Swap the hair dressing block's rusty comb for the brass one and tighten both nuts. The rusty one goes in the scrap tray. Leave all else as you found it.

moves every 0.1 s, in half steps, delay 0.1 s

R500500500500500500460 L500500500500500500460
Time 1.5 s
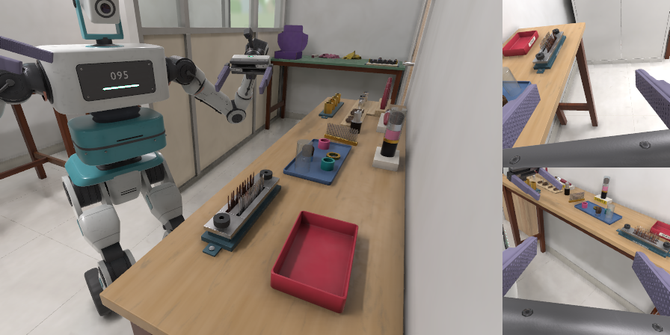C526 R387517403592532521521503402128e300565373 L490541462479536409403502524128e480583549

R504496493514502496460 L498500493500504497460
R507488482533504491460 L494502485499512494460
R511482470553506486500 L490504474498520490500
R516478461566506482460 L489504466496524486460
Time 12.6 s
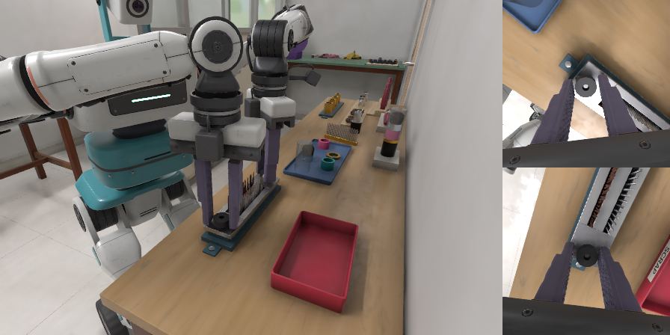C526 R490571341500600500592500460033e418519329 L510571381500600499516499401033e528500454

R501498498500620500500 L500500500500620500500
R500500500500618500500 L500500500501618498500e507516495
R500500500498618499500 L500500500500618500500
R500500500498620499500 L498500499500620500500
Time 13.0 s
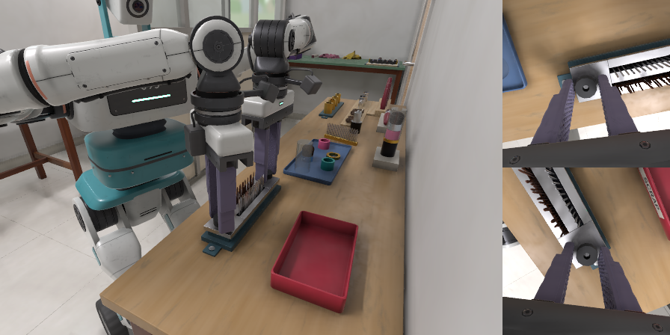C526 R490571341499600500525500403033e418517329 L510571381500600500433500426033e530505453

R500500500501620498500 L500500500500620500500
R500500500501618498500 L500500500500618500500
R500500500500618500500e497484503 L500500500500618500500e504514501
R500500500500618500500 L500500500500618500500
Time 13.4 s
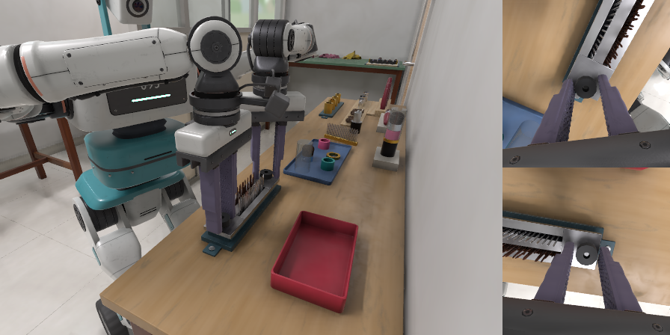C526 R490571341500600500450500414033e417516329 L510571381500600500400500496033e531509453

R500498500500620500500 L500500500500618500500
R500500500500620500500 L500500500500618500500
R500500500500618500500 L500500500500620500500
R500500500500618500500 L500500500500620500500e503512497
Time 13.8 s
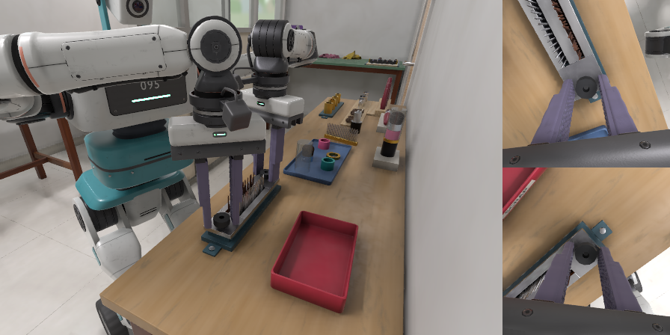C526 R491571341500600500400500497033e416512330 L510571381500600500443500582033e533513452

R500500500500618500500 L500500500500618500500
R500500500500618500500 L500500500500618500500
R500500500500612500500 L500502500500612500500
R500500500500570500500 L500500500500570500500
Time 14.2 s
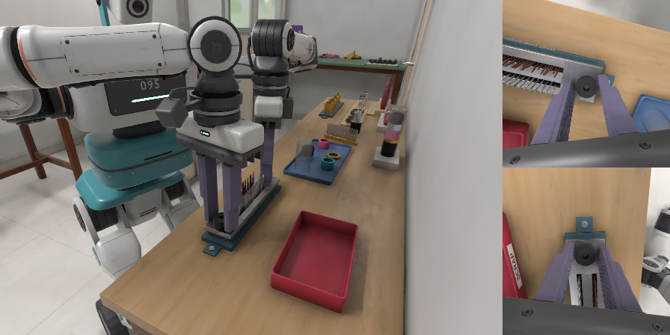C526 R491571341500600500434500575033e416510331 L510571381500600500528500596033e533516451

R500500500500524500500 L500500500
hold
L500500500500500500500
hold
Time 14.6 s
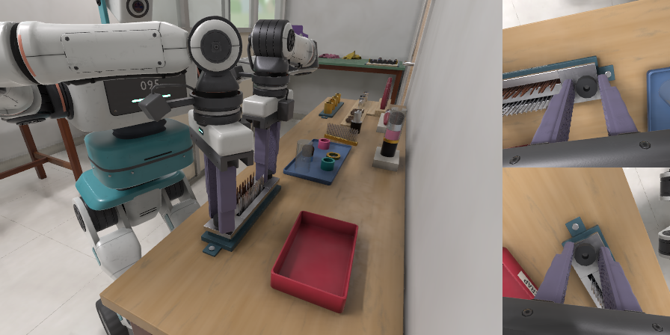C526 R490571341500600500451500587033e416509331 L510571381500600500547500588033e534517451

hold
R500500500500492500467 L500500500500490500467
R500500500500476500500 L500500500500476500500
R500500500500438500500 L500500500500438500500e497486503
R500500500500402500500 L500500500500402500500
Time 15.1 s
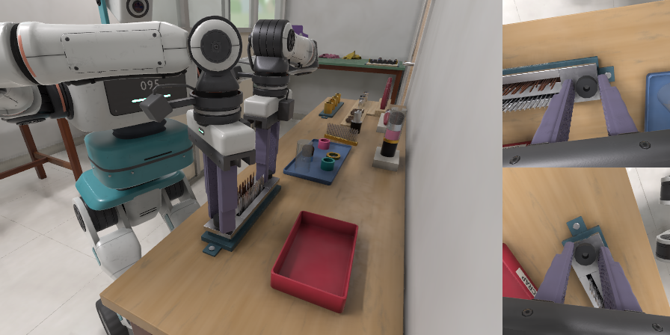C526 R491571341500600500444500583033e416510331 L510571381500600500539500592033e533516451

R499500502502384501500 L498500499500386500500
R499500502502380501500 L498500499500382500500
R499500502502382501500 L498500499500380500500
R499500502500382500500 L498500499500380500500e495480503
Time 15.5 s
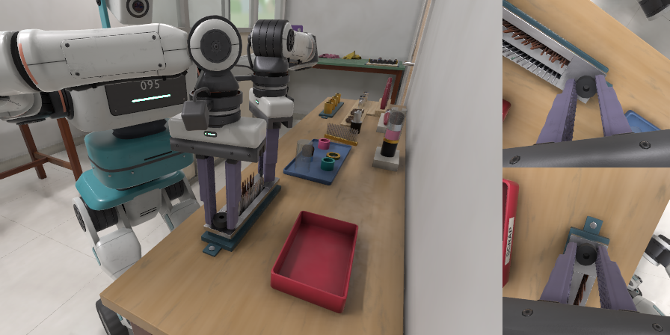C526 R491571341500600500400500506027e417513330 L510571381500600500451500587026e533513452

R499500502499380502500 L498500499500382500500
R499500502499380502500 L498500499500382500500
R499500502499382502500 L498500499499380502500
R499500502499382502500e504502501 L498500499497380500500
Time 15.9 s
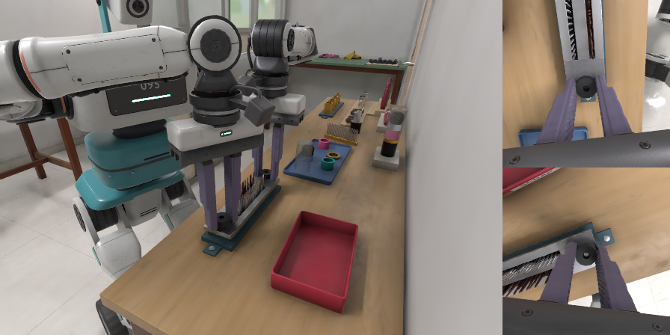C526 R491571341501600500433500426027e417516329 L510571381500600501401500516026e531509453

R499500502499380502500 L498500499498382499500
R499500502499380502500 L498500499500382500500e492478504
R499500502499380502500 L498500499500382500500
R499500502499380502500 L498500499500380500500
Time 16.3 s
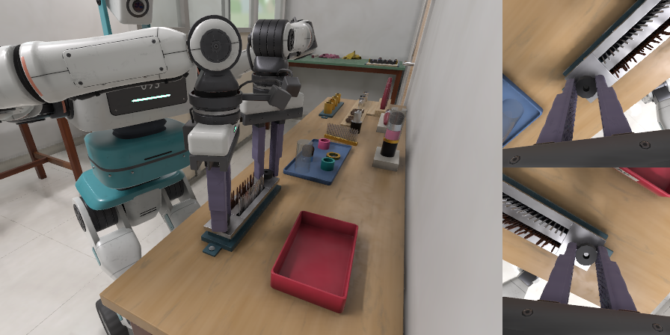C526 R491571341500600500505500400027e417516329 L510571381500600500419500442026e530505453

R499500502499382502500 L498500499500380500500e489474504
R499500502500382500500 L498500499500382500500
R499500502500380500500 L498500499500382500500
R499500502500380500500 L498500499500380500500
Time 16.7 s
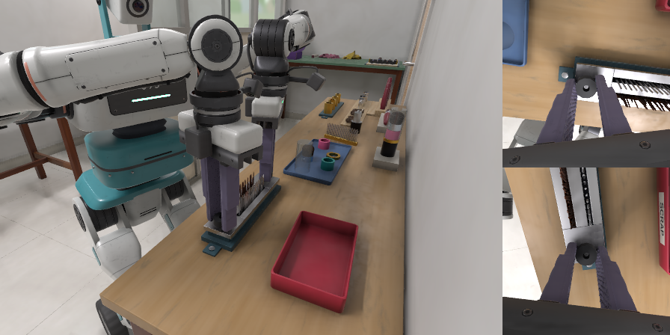C526 R491571340500600500587500451027e418519329 L510571381500600500506500400026e528499454

R500500503500380500500 L498500499500380500500
R499500502500388500500 L500500500500390500500
R499500502500430500500 L500500500500432500500
L500500500500476500500
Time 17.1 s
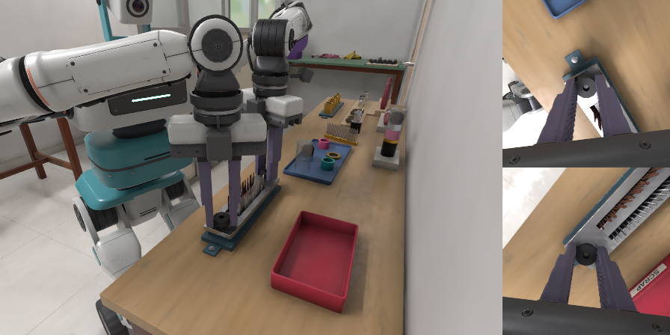C526 R491571340500600500597500525027e418520329 L510571381500600500573500432025e526496454

hold
R499500502500500500500
hold
R499500502500502500510 L500500500500502500510
R499500502500510500506 L500500500500508500508
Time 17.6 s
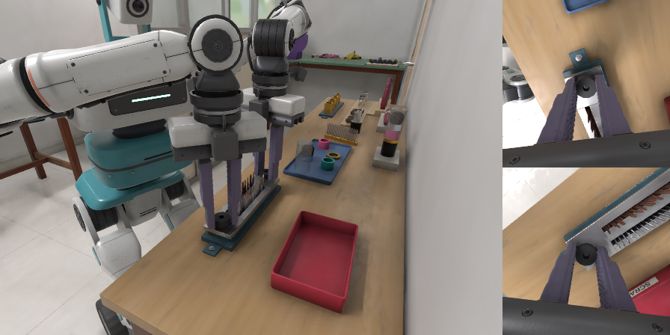C526 R491571340500600500593500535027e418520329 L510571381500600500580500440025e525495454

R499500502500524500500 L500500500500522500500
R499500502500560500500 L500500500500558500500e504506501
R500500500500594500500 L500500500500594500500
R500500500500608500500 L500500500500610500500
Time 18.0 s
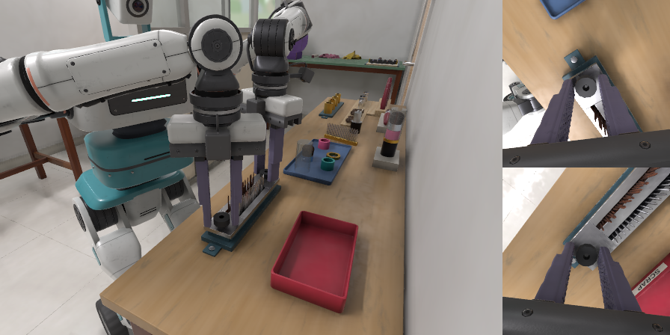C526 R490571341500600500600500494033e418520329 L510571381500600500549500413033e526497454

R500500500500612500500 L500500500500612500500
R500500500500612500500e496486502 L500500500500610500500
R500500500500612500500 L500500500500610500500
R500500500500612500500 L500500500500612500500
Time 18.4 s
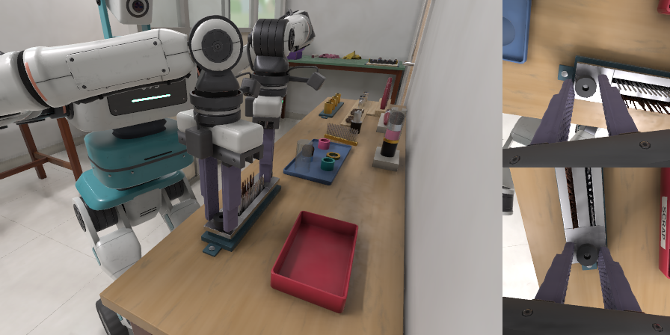C526 R490571341500600500570500428033e418518329 L510571381500600500478500402033e529501454

R500500500500612500500 L500500500500612500500e508518499
R502500501500612500500 L500500500500612500500
R500500500500612500500 L499502502500612500500
R500500500500610500500 L500502500499612502500
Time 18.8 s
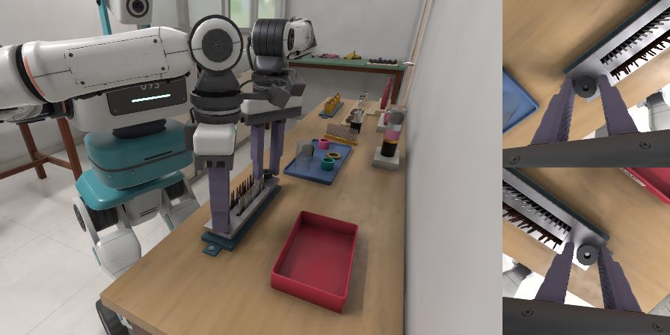C526 R490571341500600500482500402033e417516329 L510571381500600500408500461033e531507453

R500500500500610500500 L500500500500612500500e504512498
R500500500500612500500 L500500500500610500500
R500500500500612500500 L498500499500612500500
R500500500500612500500 L500500500500612500500
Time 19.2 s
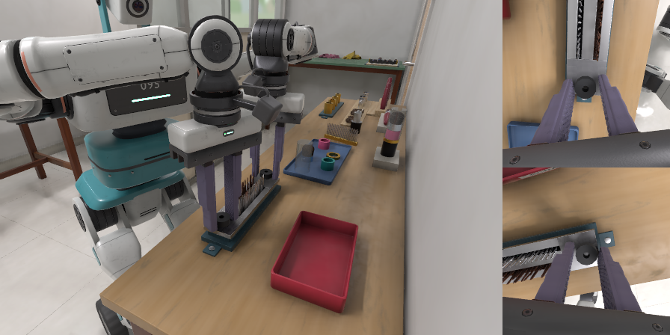C526 R490571341500600500421500439033e417515329 L510571381500600500406500533033e532509453

R500500500500612500500 L500500500500612500500
R500500500500612500500 L500500500500612500500
R500500500500612500500 L500500500500610500500e503510500
R500500500500612500500 L500500500500610500500
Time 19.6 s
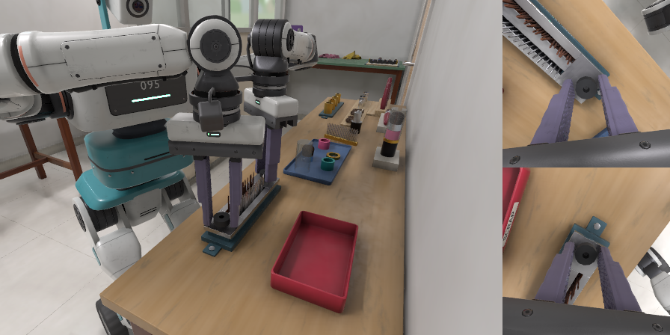C526 R491571341500600500402500519033e416513330 L510571381500600500462500593033e533514452

R500500500500612500500e499480507 L500500500500612500500
R500500500500610500500 L500500500500612500500
R500498500500604500500 L500500500500604500500
R500500500502566501500 L500500500500566500500
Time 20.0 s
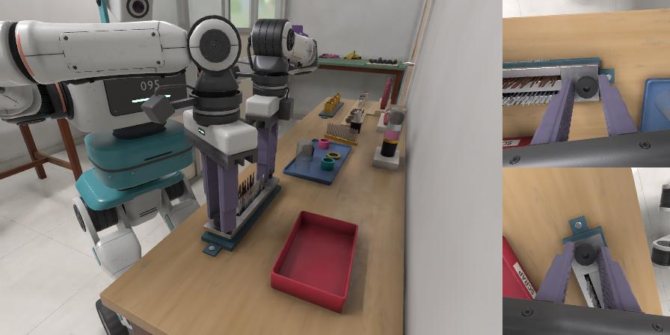C526 R490571341500600500456500590033e416508331 L510571381500600500551500586033e533517451

hold
R500500500500502500500
hold
R500500500500498500467 L500500500500498500467
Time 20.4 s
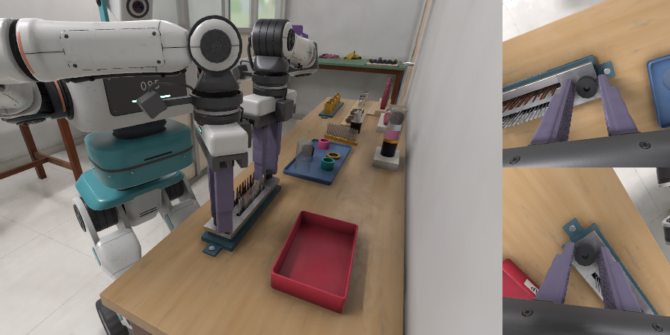C526 R490571341500600500465500594033e416508331 L510571381500600500560500580033e534517451

R500500500500490500500 L500500500500492500500
R500500500500476500500 L500500500500476500500
R500500500500440500500 L500500500500440500500e497486500
R499500502500404500500 L500500500500404500500
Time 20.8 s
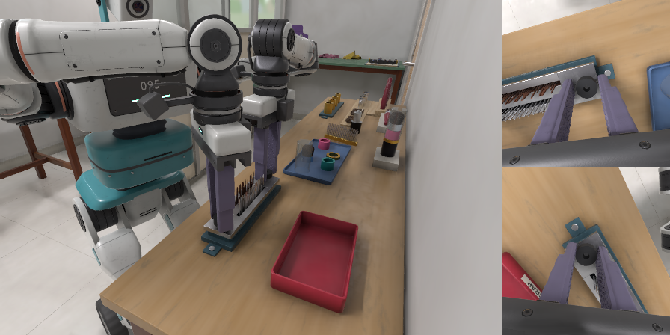C526 R491571340500600500444500583027e416509331 L510571381500600500540500592027e533516451

R499500502500388500500 L498500499500388500500
R499500502500384500500 L500500500500386500500
R499500502500384500500 L500500500500384500500
R499500502500384500500 L500500500500384500500e495480503
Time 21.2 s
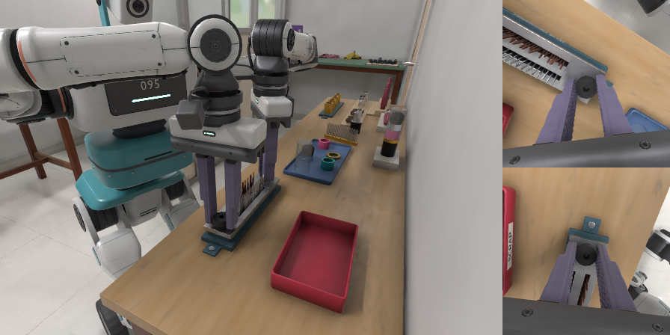C526 R491571340500600500403500523027e416511330 L510571381500600500467500594026e533514452

R499500502500384500500 L500500500500384500500
R499500502500384500500 L500500500500384500500
R499500502500384500500 L500500500500384500500
R499500502500384500500 L500500500500386500500
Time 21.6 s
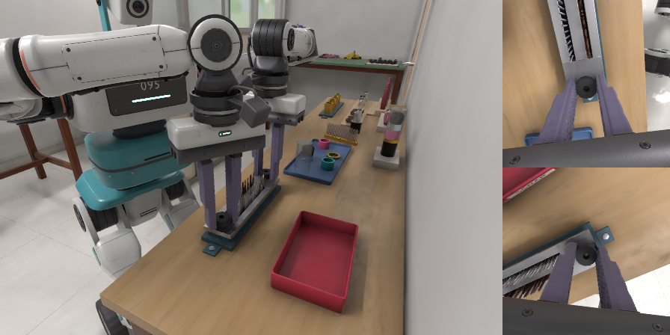C526 R491571340500600500426500433027e417515330 L510571381500600500403500525026e532510453

R499500502500384500500 L500500500500386500500e493478502
R499500502500384500500 L498500499500384500500
R499500502500384500500 L497500500500384500500
R499500502500384500500 L497500500500384500500
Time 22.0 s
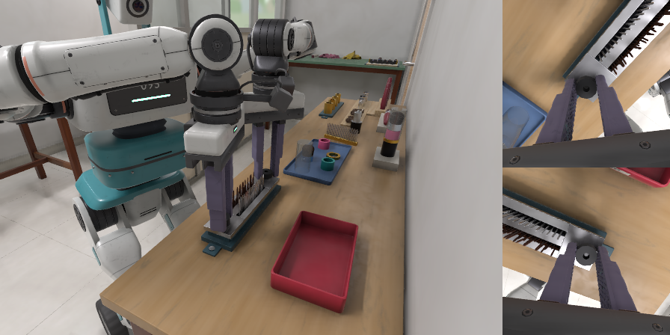C526 R491571341500600500493500400027e417516329 L510571381500600500413500451026e531506453

R499500502500384500500 L497500500500384500500
R499500502500384500500 L497500500499386502500e489476504
R499500502500384500500 L498500499500386500500
R499500502500384500500 L498500499500384500500
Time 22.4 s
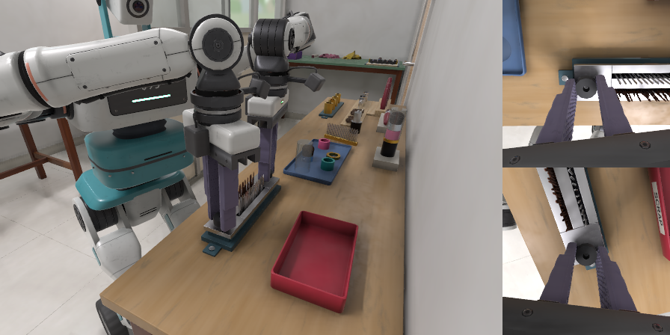C526 R491571341500600500572500431027e418518329 L510571381500600500480500402026e529502454

R499500502500384500500 L498500499499384502500
R499500502500384500500e498500499 L498500499500384500500
R499500502500384500500 L498500499500386500500
R499500502500392500500 L498500499500394500500
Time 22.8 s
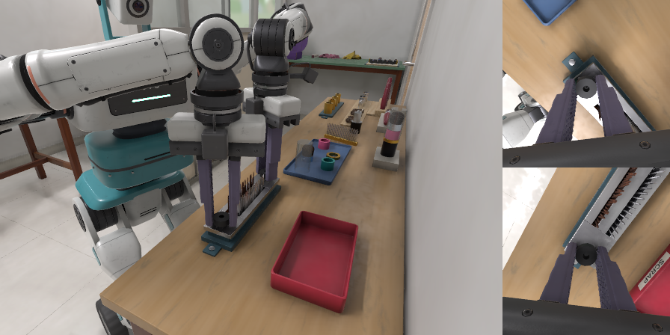C526 R491570341500600500599500510027e418519329 L510571381500600500563500422026e526497454

R499500502500434500500 L498500499500432500500
R499500502500476500500
hold
hold
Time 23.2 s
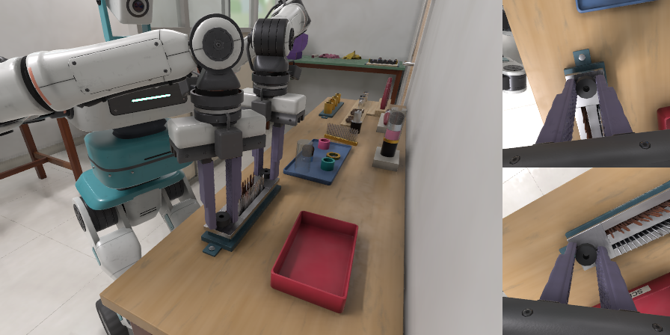C526 R491570341500600500587500549027e418520329 L510570381500600500588500453026e525494454

R499500502500510500510 L498500499500508500510
R499500502501526498506 L498500499500524500507
R499500502501564498500 L498500499499564502500
R499500502500600500500 L498500499499602502500
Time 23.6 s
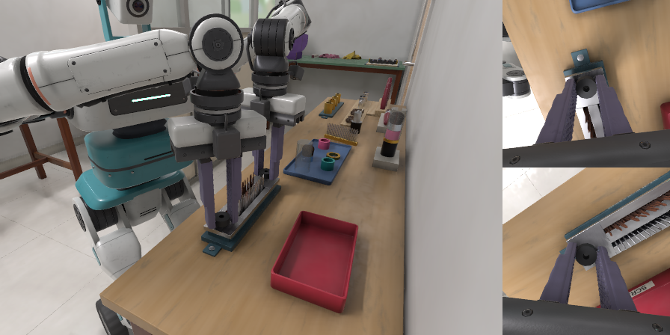C526 R491570341500600500596500528028e418520329 L510570381500600500576500435036e526496454

R499500502500618500500 L500500500498616499500e511520499
R500500500501620498500 L500500500498618499500
R500500500501618498500 L500500500500620500500
R500500500500618500500 L502500501500620500500
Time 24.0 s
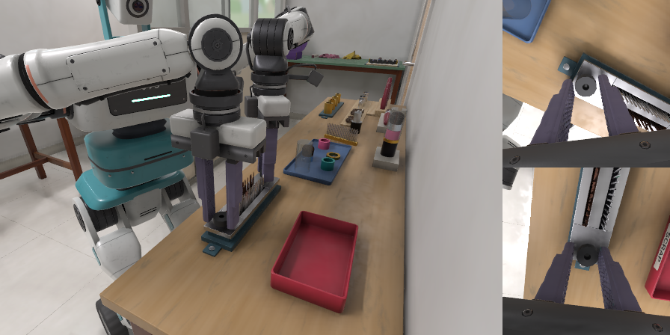C526 R490571341500600500583500444033e418519329 L510570381500600500497500400033e528501454

R500500500500620500500 L502500501500618500500
R500500500500620500500e496486502 L500500500500618500500
R500500500500618500500 L501500498500618500500
R500500500500618500500 L500500500500618500500e505514497
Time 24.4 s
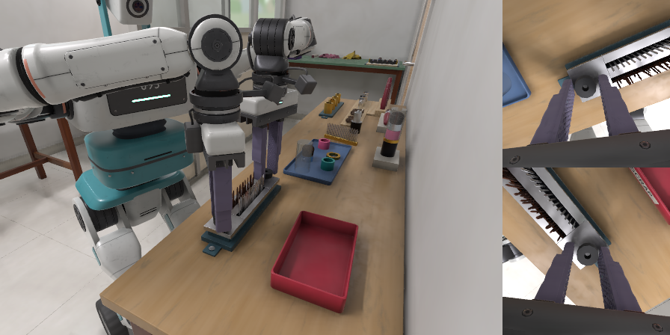C526 R490571341500600500518500402033e418517329 L510570381499600500427500431033e530505453

R500500500500620500500 L500500500498618499500
R500500500500620500500 L500500500498620499500
R500500500500618500500 L500502500500620500500
R500500500500618500500 L500502500500618500500
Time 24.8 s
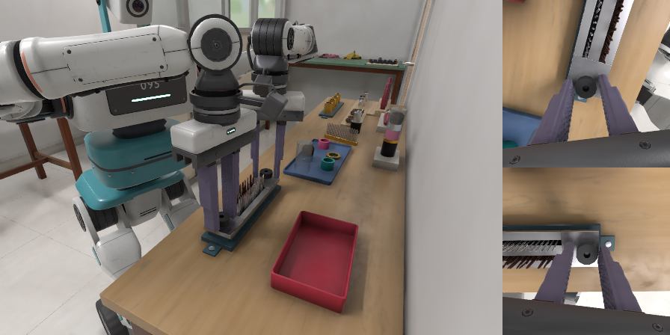C526 R490571341500600500435500424033e417515329 L510570381500600500401500514033e532509453

R501500498500618500500 L500500500500618500500
R500500500500620500500 L500500500500618500500e501510496
R500500500500620500500 L500500500500618500500
R500500500500618500500 L498498499500620500500
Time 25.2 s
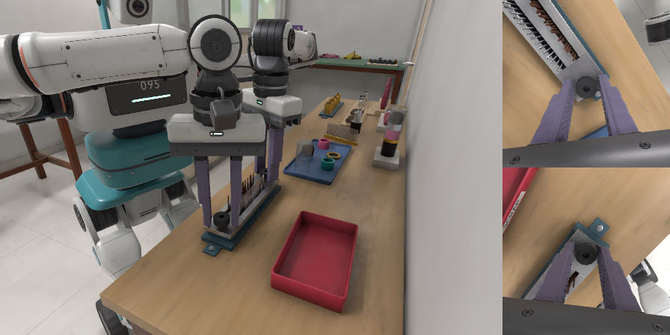C526 R490571341500600500400500504033e417513330 L510571381500600500449500586033e533513452

R500500500500618500500e498480506 L500500500500620500500
R500500500500610500500 L500502500501610498500
R500498500500570500500 L500500500500568500500
L500500500500524500500
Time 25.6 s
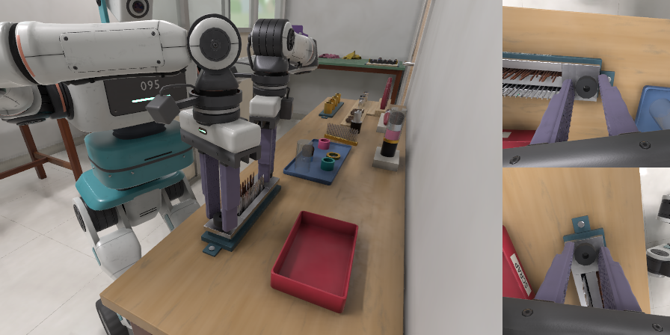C526 R490571341500600500437500578033e416509331 L510570381500600500531500595033e533516451

L502500501500504500500
R500500500500500500500
hold
hold
R500500500500490500467 L500500500500490500467
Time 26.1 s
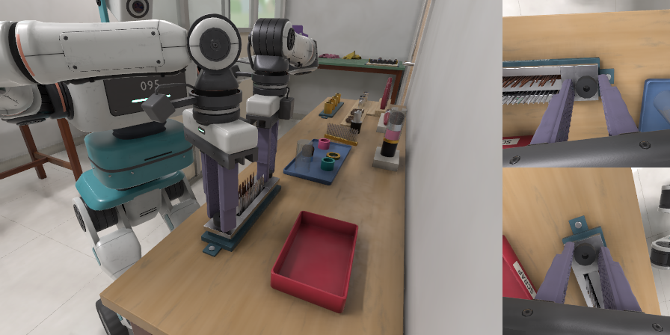C526 R490571341500600500439500579033e416509331 L510570381500600500533500594033e533516451

R500500500500474500500 L500500500500476500500
R500500500500438500500 L500500500500438500500
R500500500500402500500 L500500500500402500500e497484503
R499500502500384500500 L500500500500384500500
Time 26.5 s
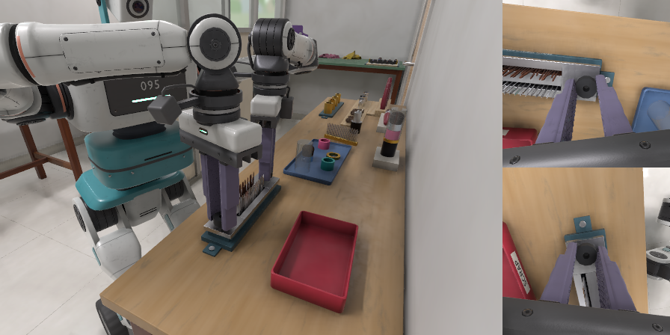C526 R491570341501600500422501562026e416510331 L510570381500600500510500600026e533516451

R499500502499380502500 L500500500500380500500
R499500502499380502500 L500500500500382500500
R499500502500382500500 L500500500500382500500e495480503
R499500502502382501500 L500500500500380500500
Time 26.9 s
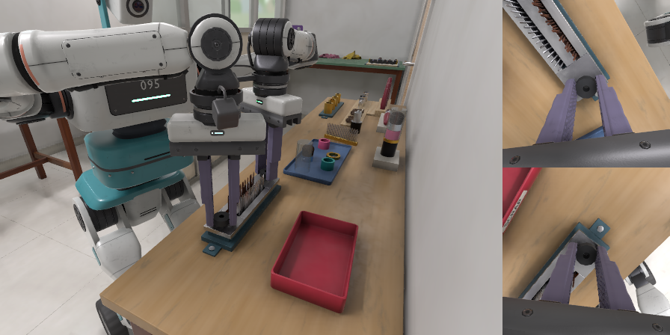C526 R491570341500600500405500468025e417513330 L510570381500600500422500563026e532511452

R499500502500380500500 L500500500500380500500
R499500502500380500500 L498500499500382500500
R499500502500382500500 L498500499500382500500e492478504
R500500503500382500500 L498500499500382500500
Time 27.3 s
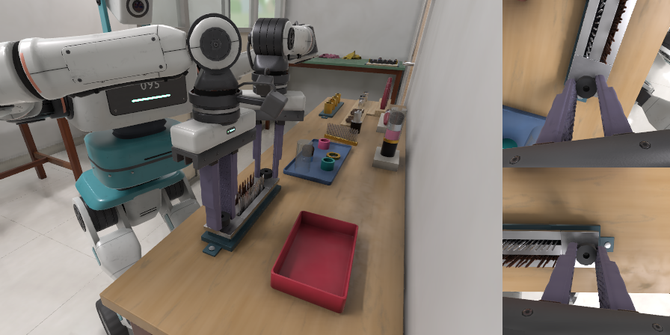C526 R490570341500600500465500406025e417516329 L510570381500600500402500478026e531507453

R500500503499380502500 L497500500500380500500
R500500503500380500500 L497500500499380502500
R500500503500380500500 L497500500499382502500
R500500503500380500500 L498500499500382500500e487474503
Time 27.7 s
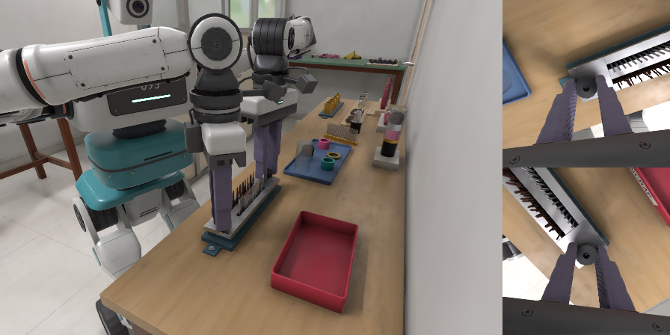C526 R490570340500600500541500409025e418518329 L510570381500600500447500416026e530504454

R500500503500380500500 L498500499500382500500
R500500503500382500500 L498500499500382500500
R499500504500382500500 L498500499500380500500
R499500504500380500500 L498500499500380500500
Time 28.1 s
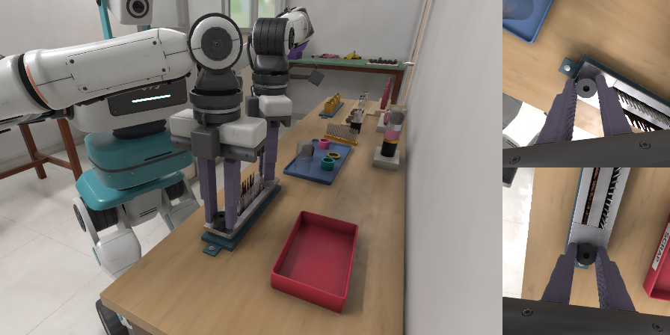C526 R491570340500600500599500486025e418520329 L510570381500600500542500409026e527497454

R499500504500388500500 L498500499500390500500
R499500504500430500500 L498500499500432500500
R499500504500474500500 L498500499500476500500
hold
